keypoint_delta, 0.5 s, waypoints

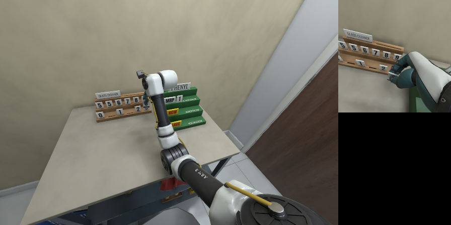R -113 371 524, -42 90 -7, -17 -1 99, 0, tips 15 39 124, 23 53 125, 6 54 125, -10 43 56, -22 42 51. Base. Head -28 35. Camera 513, 3 65 76, 100 -5 0

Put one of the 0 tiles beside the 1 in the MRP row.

R609423530500500498497499497t502515494i498492497m500492496r499501500l501499501 B500500500
